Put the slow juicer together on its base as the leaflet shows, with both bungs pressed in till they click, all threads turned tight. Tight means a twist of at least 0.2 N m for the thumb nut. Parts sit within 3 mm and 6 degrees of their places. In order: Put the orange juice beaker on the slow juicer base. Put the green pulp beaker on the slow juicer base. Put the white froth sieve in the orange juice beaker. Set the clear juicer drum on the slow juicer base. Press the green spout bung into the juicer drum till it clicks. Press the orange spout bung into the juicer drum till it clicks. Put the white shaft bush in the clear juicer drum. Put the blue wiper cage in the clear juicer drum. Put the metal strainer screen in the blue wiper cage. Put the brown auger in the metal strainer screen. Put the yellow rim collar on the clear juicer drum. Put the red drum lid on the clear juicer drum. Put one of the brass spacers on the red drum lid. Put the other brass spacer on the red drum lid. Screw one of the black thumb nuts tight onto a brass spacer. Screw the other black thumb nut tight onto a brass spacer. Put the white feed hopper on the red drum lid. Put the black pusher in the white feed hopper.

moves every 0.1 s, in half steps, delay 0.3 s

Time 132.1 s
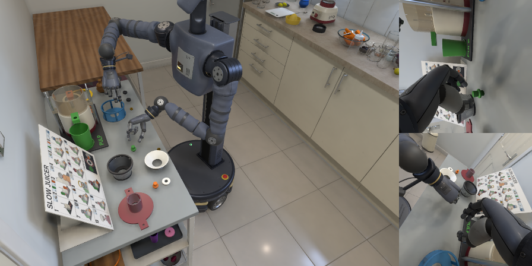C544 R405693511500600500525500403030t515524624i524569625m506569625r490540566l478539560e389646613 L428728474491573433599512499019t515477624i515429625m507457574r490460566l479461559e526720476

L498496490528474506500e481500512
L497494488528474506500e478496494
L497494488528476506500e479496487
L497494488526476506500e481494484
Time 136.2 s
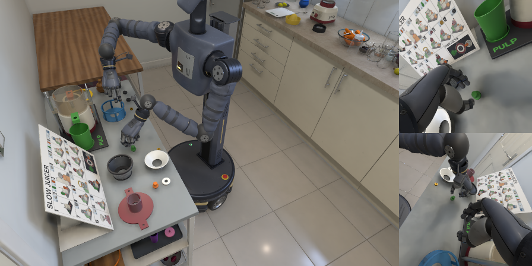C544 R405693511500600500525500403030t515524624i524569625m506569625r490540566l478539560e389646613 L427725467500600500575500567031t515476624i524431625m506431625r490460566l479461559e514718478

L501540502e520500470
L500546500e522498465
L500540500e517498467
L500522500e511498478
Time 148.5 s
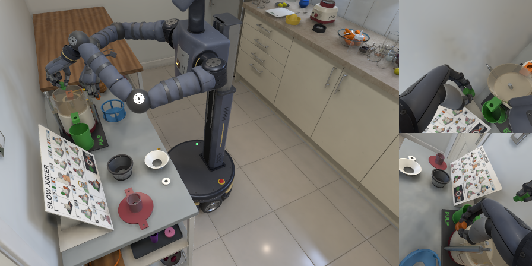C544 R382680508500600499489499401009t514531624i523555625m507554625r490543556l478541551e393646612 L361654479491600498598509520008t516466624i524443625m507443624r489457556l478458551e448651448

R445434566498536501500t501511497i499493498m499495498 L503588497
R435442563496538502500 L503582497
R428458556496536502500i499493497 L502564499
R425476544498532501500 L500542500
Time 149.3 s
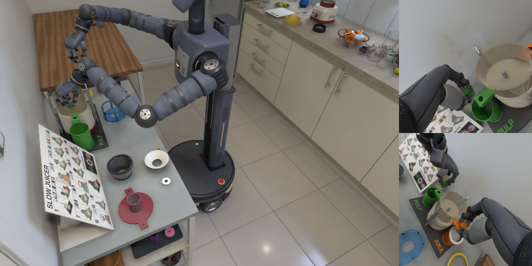C544 R357656535496600495442494419009t514531624i524555625m506554625r490543556l478541551e399638627 L362681479491600498598509520008t516466624i524443625m507443624r489457556l478458551e454668446

R450586469498518501500t502516495i498491497m499493496e485522469 L500500500
R459582469498512501500m499493496
R469564478499506503500t502516495
R476538490i497491496
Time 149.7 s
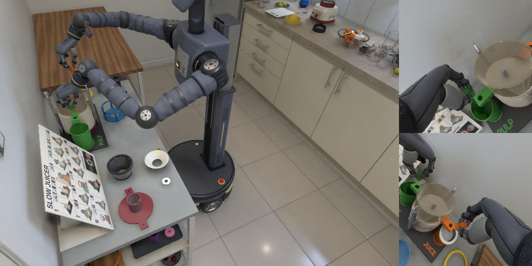C544 R344669532495600495428493431008t514532624i524555625m507554625r490543556l478541551e396642621 L362681478491600498597509520008t516466624i524443625m507443624r489457556l478458551e454667446

R488518498t502514496i497492497m500495498
Rt502511497i498493497m500496498
hold
hold
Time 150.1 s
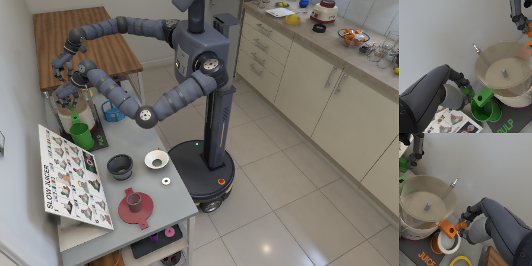C544 R337681528494600494425492434008t514532624i524555625m506554625r490543556l478541551e395646618 L362682478491600498597509520008t516466624i524443625m507443624r489457556l478458551e454668446

R497510499501500493500 L500514500496500502500
R495522498503500486500 L500530500494500502500
R495536498502500484500 L500544500496500502500
R495544498502498484500 L500548500496500502500
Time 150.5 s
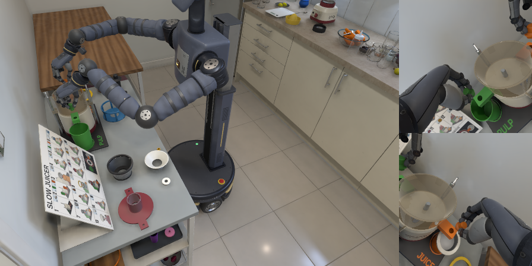C544 R337682528494600494425492434009t515531624i524556625m506554625r490543556l478541551e394646617 L362682479491600498597509520008t516466624i524443625m507443624r489457556l478458551e454668446

R497540497502498488500 L500538500e510514498
R498532501 L500526500t500486496m499508496e506506498
R500524500 L502518499
R502518499 L503518501
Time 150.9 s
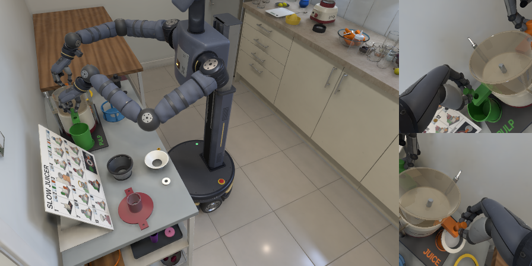C544 R337690527506600496426502433009t515531624i524556625m506554625r490543556l478541551e393649613 L362691478490599495597511520008t516466624i524443625m507443624r489457556l478458551e456672446

R502516499t502513496i498492497m500495498
Rt502515496i498491497
Rt502517495m500494498
hold
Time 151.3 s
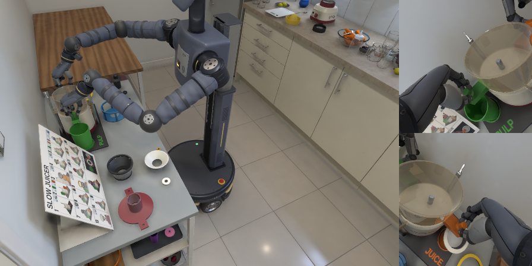C544 R337693527506600496425502433008t515531624i524555625m506554624r490543556l478541551e393650613 L362694479489599494597512520008t515467624i524443625m506443624r489457556l478458551e457673446

Lt502485495i498508497
R502510499i497491496 L499504498
R502506499 L499500498
R500506500
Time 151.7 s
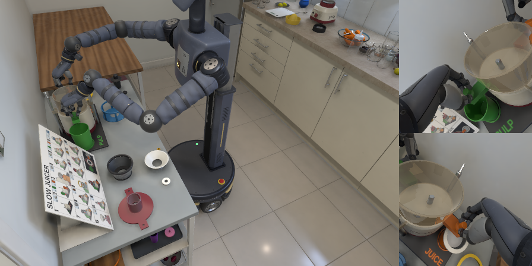C544 R336693527506600496425502433008t514531624i524555625m507553625r490543556l478541551e393650613 L362694479489599494597512520008t515467624i524443625m506443624r489457556l478458551e457674446

R499506503
R498506501 L500500500
R497506499
R500504496
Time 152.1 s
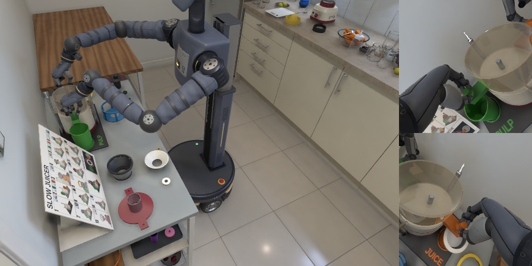C544 R336693528507600496426503433008t515532624i523556625m507554625r490543556l478541551e393650613 L362694478489599495597511520008t515466624i523443625m506443624r489457556l478458551e457673446

R501504493
R504506494
R507506495
R508506499
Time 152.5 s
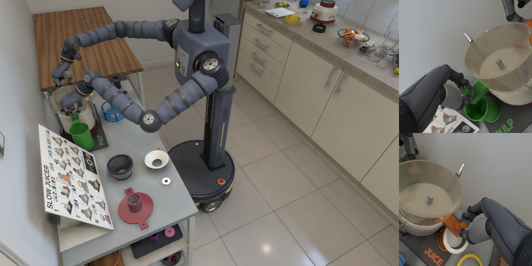C544 R336693527507600496425503433008t515532624i523556625m507554625r490543556l478541551e393650613 L362694479490599494597511520008t515466624i523443625m506443624r489457556l478458551e457673446

R507506501
R506506504
R502506506
R498506505
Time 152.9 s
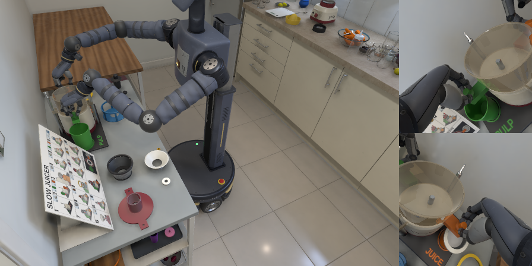C544 R337693527506600496425502433008t515531624i523556625m507553625r490543556l478541551e394650613 L362694479490599494597511520008t515466624i523443625m506443624r489457556l478458551e457673446

R493506505
R493506499
R494506496
R499504492
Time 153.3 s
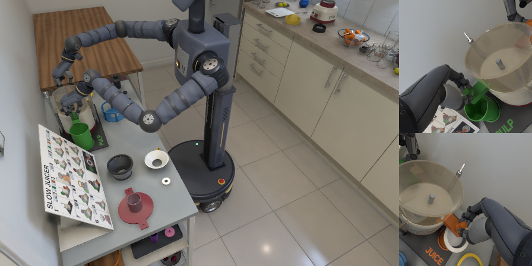C544 R336693528507600496426503433008t515532624i523556625m507554625r490543556l478541551e394650614 L362694479490599495597511520008t515466624i523443625m506443624r489457556l478458551e457673446

R502504490
R506506493
R509506496
R511506500
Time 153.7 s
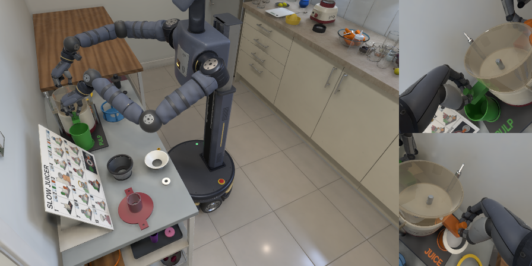C544 R336693527507600496425503433008t515532624i523556625m507553625r490543556l478541551e393650613 L362694479490599494597511520008t515466624i523443625m506443624r489457556l478458551e457673446

R510508502
R507508506
R501508508 Lt500485495m500507497
R497508503t500516495
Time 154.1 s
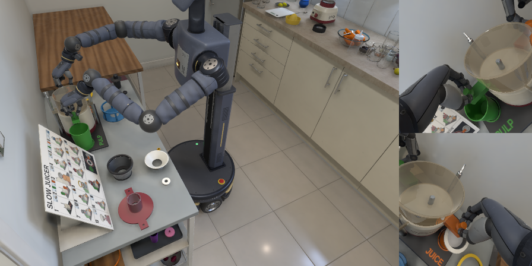C544 R337693527506600496425502433008t516531624i523556625m507553624r490543556l478541551e394650614 L362694479490599494597511520008t515466624i523443625m506443624r489457556l478458551e457673446

R497508497 L499504498
R498512496 L499508498
R499516498 L499512498
hold
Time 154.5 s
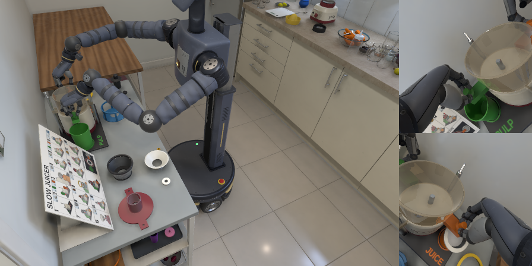C544 R337693527507600496426502433008t515531624i523556625m507553625r490543556l478541551e394650614 L362694478489599494597511520008t515466624i523443625m506443624r489457556l478458551e457673446

hold
R499510498 L497504499
R500506500 L497500499
R498506501
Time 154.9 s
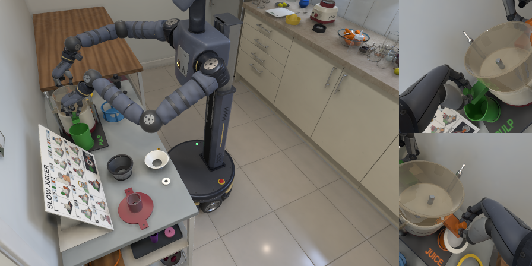C544 R337693527506600496425502433008t515531624i523556625m507553624r490543556l478541551e394650613 L362694478489599494597512520008t515466624i523443625m506443624r489457556l478458551e457674446

R499506503 L498500501
R498506501t499517495i499491497
R497506499
R498506496
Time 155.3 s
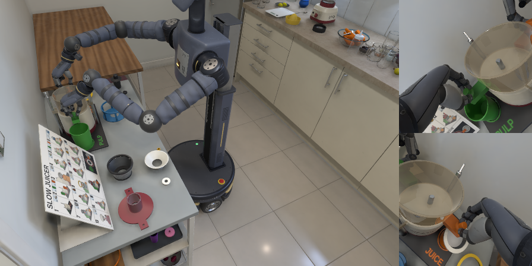C544 R336693527507600496426503433008t515531624i523556625m507553625r490543556l478541551e394650613 L362694478490599495597511520008t515466624i523443625m507443624r489457556l478458551e457673446

R500506494
R504506494
R507506497t502517494i498493497
R509506501
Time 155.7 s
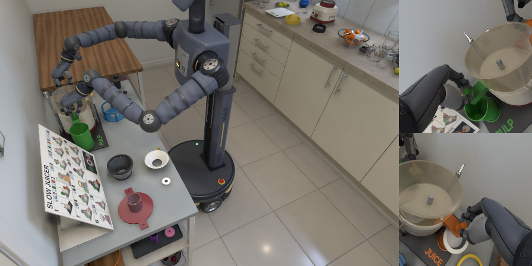C544 R336693527507600496425503433008t513531624i524555625m507554625r490543556l478541551e393650613 L362694479490599494597511520008t515466624i523443625m506443624r489457556l478458551e457673446

R508506503
R505506507t503516495m499493497
R501506508
R498506505
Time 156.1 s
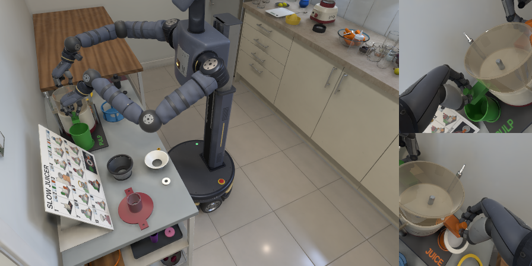C544 R337693527506600496425502433008t513532624i524555625m507554625r490543556l478541551e394650614 L362694479490599494597511520008t515466624i523443625m507443624r489457556l478458551e457673446

R493506503
R491506499e498494496
R491504495
R496504491 L499502498
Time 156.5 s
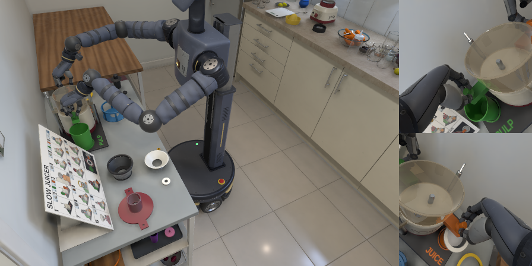C544 R336693528507600496426503433008t514532624i524556625m506554625r490543556l478541551e394651614 L362694479490599495597511520008t515466624i523443625m507443624r489457556l478458551e457673446

R502504488
R509504490
R513506495
R513506501
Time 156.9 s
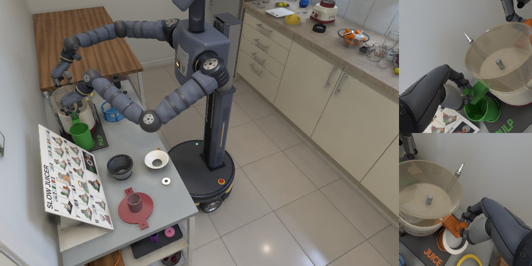C544 R336693527507600496425503433008t514532624i523556625m506554625r490543556l478541551e393650612 L362694479490599494597511520008t515466624i523443625m507443624r489457556l478458551e457673446

R513508505
R506508508
R500506511
R495506504 Lt502485495m499507497
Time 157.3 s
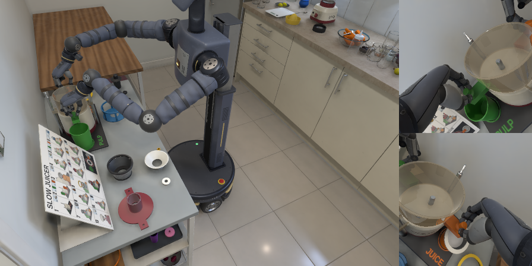C544 R337693527506600496425502433008t515532624i523556625m506553624r490543556l478541551e394650614 L362694478490599494597511520008t515466624i523443625m507443624r489457556l478458551e457673446

R494508496 L500504500
R496512495 L500508500
R497514499 L499512498
R499516498
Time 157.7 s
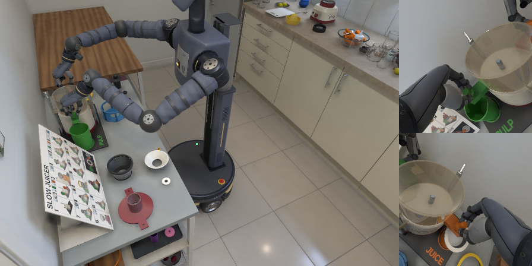C544 R337693527507600496426503433008t514532624i523556625m506553625r490543556l478541551e394650614 L362694479490599495597511520008t515466624i523443625m506443624r489457556l478458551e457673446

L497510499
hold
hold
R500504500502500499500 L497508499
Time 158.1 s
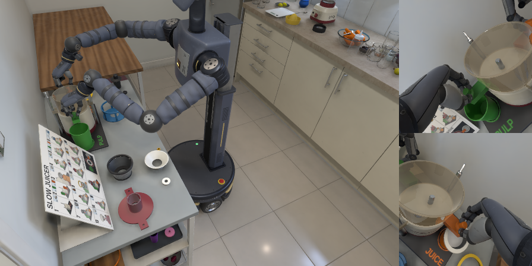C544 R337693527506600496425502433008t514532624i523556625m506553625r490543556l478541551e394650613 L362694479489599494597512520008t515466624i523443625m506443624r489457556l478458551e457674446

R500492500503500501500 L497506499
R500492500502500506500 L497502499
R500492500501500508500t501510497i499493498m500496498
R500496500501500508500
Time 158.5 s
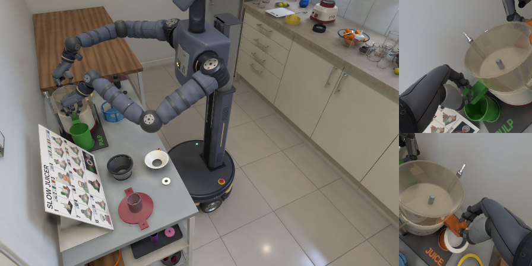C544 R337693527506600497426503433008t514532624i524556625m506553625r490543556l478541551e393650613 L362694478489599494597512520008t515466624i523443625m506443624r489457556l478458551e457674446

R499498498502500510500 L500502500
R500498500504500509500
R502498499503500507500
R500498500501500508500
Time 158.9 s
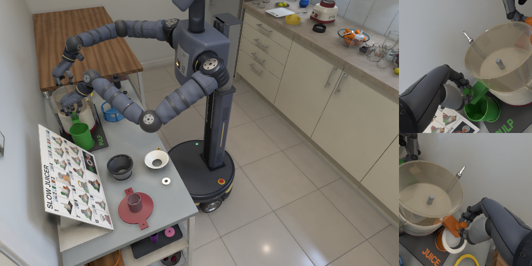C544 R336692527500600498425498433008t514532624i524556625m506554625r490543556l478541551e394649614 L362694478490599495597511520008t515466624i523443625m506443624r489457556l478458551e457673446

R500500500501500508500
hold
hold
R500502500499500503500
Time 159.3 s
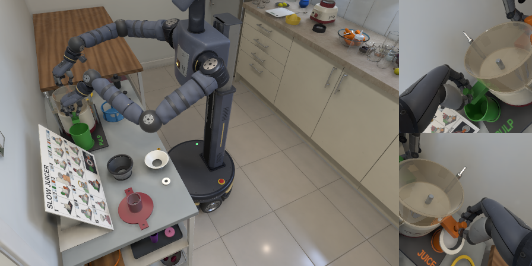C544 R336691527493600500426495433008t514532624i524556625m506554625r490543556l478541551e394649615 L362694478490599494597511520008t515466624i523443625m506443624r489457556l478458551e457673446

R500504500498500505500
R501504502497500508500
R501504502497500508500
R501506502498500505500 L500504500
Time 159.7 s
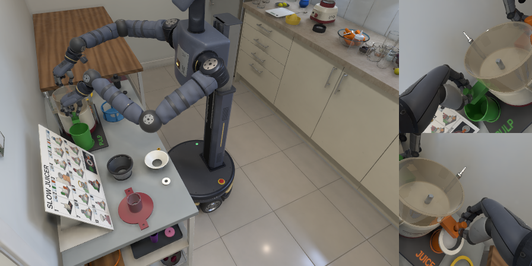C544 R336692527491600499426493433008t514532624i524556625m506554625r490543556l478541551e395650616 L362694478490599494597511520008t515466624i523443625m506443624r489457556l478458551e457673446

R500510500 L500506500
R500514500 L500508500
R499516498
R499512498 L500510500
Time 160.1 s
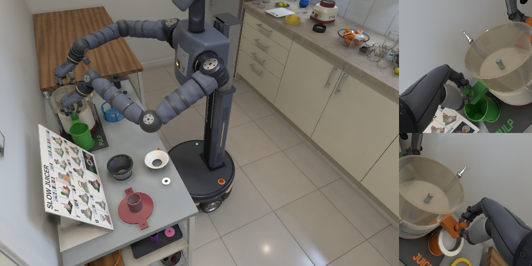C544 R336693528487599497426488433008t514532624i524556625m506554625r490543556l478541551e395651618 L362694478489599494597511520008t515466624i523443625m506443624r489457556l478458551e457673446

R500508500500500500500t502512497i498492497m500495498
R498508501t502514496i498491496m500494497
Rt502516495i498490496
hold
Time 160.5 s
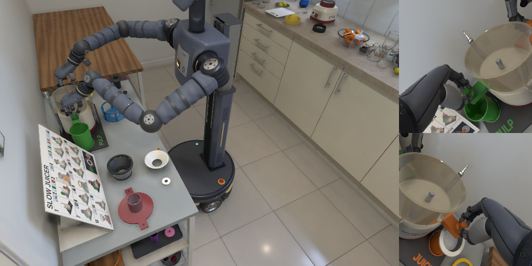C544 R337694528487599497426488434008t514532624i524556625m506554625r490543556l478541551e396651618 L362694479489599494597512520008t515466624i523443625m506443624r489457556l478458551e457674446

R499512498i497491497 L497512499t500486495i499510496m500506497
R499516498t502516495 L496518502
R499522498 L496524502
R499528498 L498530501
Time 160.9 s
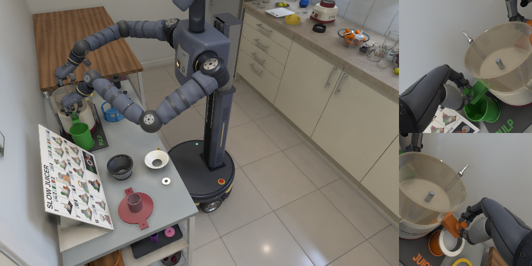C544 R336694528486599497426488434008t515532624i524555625m507553625r490543556l478541551e396652618 L362694479489599494597512520008t515466624i524443625m506443624r489457556l478458551e457674446

R499536498 L498536501
R499544498 L497542499
R499550498t503516495i499492497m499493497e503510501 L496550500t503484495i497507497m500506499
R497550499e502510499 L496556500
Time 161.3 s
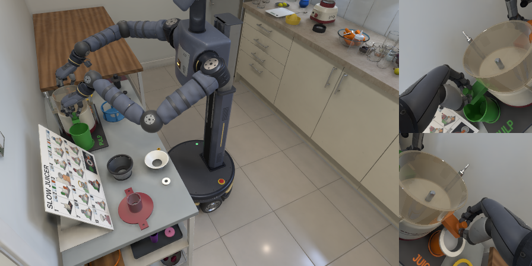C544 R336695528485599496426486434008t514532624i523556625m507554624r490543556l478541551e396653618 L362695479488599494597513520008t514466624i525444625m506442623r489457556l478458551e457675446

R497556499e501514497 L496554500
R496560500e501514497 L495560498
R496560500 L493560499
R495558498 L493558499
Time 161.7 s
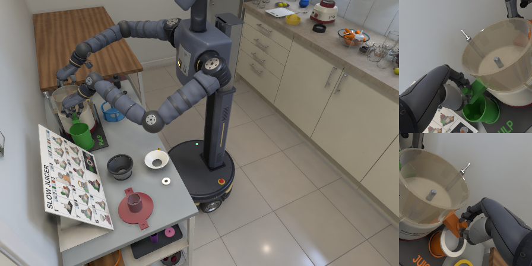C544 R337696528484599495427485434007t514533623i524555625m506554624r490543556l478541551e396653618 L362697479486599494597515520008t514464623i524442625m506440623r489457556l478458551e458676447

R495548498 L493546499
R495534498 L494534496
R496522500 L495520498
R497510499 L497510497
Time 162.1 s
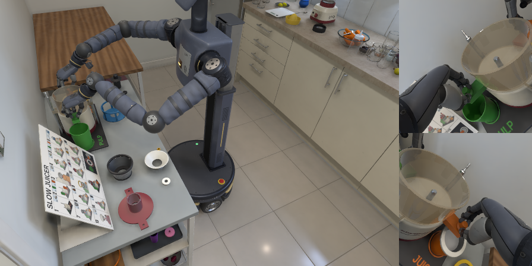C544 R337696528484599496426485434007t514533623i525556625m506554624r490543556l478541551e396653618 L362697479486599494597515520008t514464623i524442625m506440623r489457556l478458551e458676447

L498508496
R498510501
hold
hold
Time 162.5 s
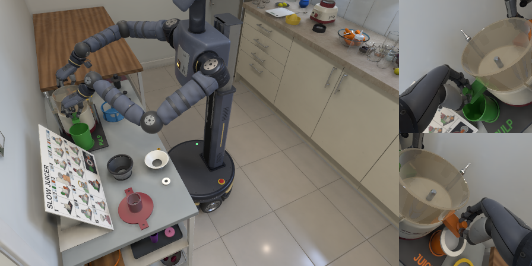C544 R337696528486599497426487434008t514532624i525555625m506554624r490543556l478541551e396652618 L362696479489599494597512520008t514465623i524442625m506441624r489457556l478458551e458675446

R500508500t501508498i499496499m500496499 L499506498t501492498i499505499m500504499
R500504500t500501500i500500501m500499500 L499504498t499500500i500501500m500501500
Rt500498500i500501500m500501500 L499502498t500502500i500498500m500499500
Rt500497500i500502500m500503500 Lt500503500i500497500m500497500
Rt500496500i500504499m500504500 Lt500504500i500496500m500496500
R500502500t500492500i501512499m500512500r500499502l500499501 L500500500t500509500i500490499m500491500r500501502l500501501
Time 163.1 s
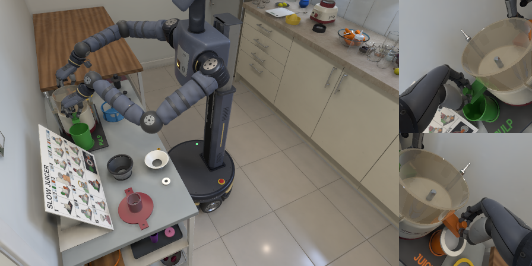C544 R337696528487599497426488434009t514531624i525557626m506554625r490543556l478541551e396652618 L362696479489599494597511520009t514466624i524442626m506441624r489457556l478458551e458675446

R500486500t501486500i499515499m500519500r500497503l501497503 L500486500t501513501i500488500m500490501r501503503l501502505
R500468500500498500500t501487500i499511500m500514500r500498506l501498505 L502470499i500491500r500502506l500501503
R507452506500492500500t501496500r500499504 L512462493t501505501r500501504l501501505
R519448514501484497500t500502501m500500501r500500503l500500502 L526466485500496500500t500501500r500500503l501501504e508488477
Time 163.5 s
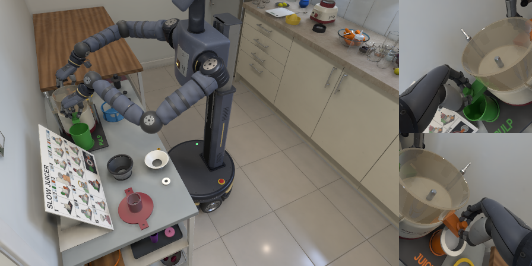C544 R337696528487599497426488434023t514526624i525564625m506562625r490542557l478541551e396651618 L362696478490599494597511520022t514472624i524434625m506434624r490458557l478459552e457674446

R534454525501476497500t500504501r500500502l500501503 L551476470500490500500m500499500r500500502e523498462
R546468533503470497500r500500502 L571486458502484499500r500500502l501501502
R552492537503466497500r500500502 L584494446501478497500r500500502l500500502
R551512535503464497500t500501500r500500502l500500502 L589500442503474497500r500500502l500500501
